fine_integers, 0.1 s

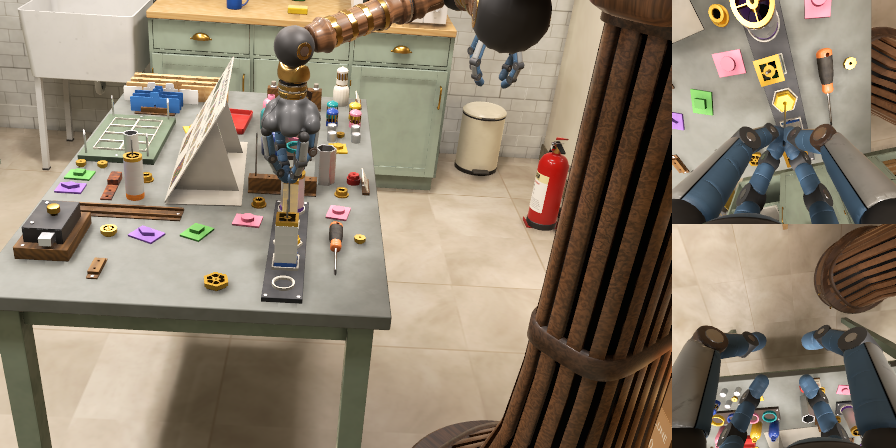R 525 -301 307, 0 0 -100, 0 100 0, 69, tips 0 -45 179, 44 0 179, 0 44 179, -44 0 179. L 508 361 189, 0 0 -100, -15 -99 0, 0, tips 0 9 178, 9 0 179, -1 -8 179, -9 1 179. Base. Camera -680 1238 872, 67 -57 -48, -62 -78 6
52546,-30144,30743,0,-31400,-10,6922,0,-4452,17924,4439,2,17882,-1,4430,17875,-4432,2,17876,50828,36137,18885,-31324,2362,24,0,0,937,17824,875,5,17913,-80,-824,17914,-883,84,17855,0,0,0

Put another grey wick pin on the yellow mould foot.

52518,-30168,30749,1,-31411,5,6897,0,-4449,17929,4448,2,17907,-1,4496,17905,-4496,2,17906,50816,36042,18149,-31317,2360,1,0,0,-445,16984,-1192,-2,16563,-54,1324,16549,1169,-24,16515,1,1,0
